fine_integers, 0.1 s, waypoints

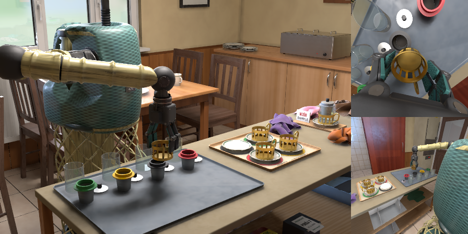R 675 -292 151, 0 -1 -100, 98 19 0, 75. Base. Camera 1636 -1311 669, -63 72 -29, 75 66 -1
67453,-29220,15143,19924,24225,-158,7509,0,0,0

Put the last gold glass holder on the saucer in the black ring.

67380,-26063,15174,18006,25789,-1,7037,-14,1,9
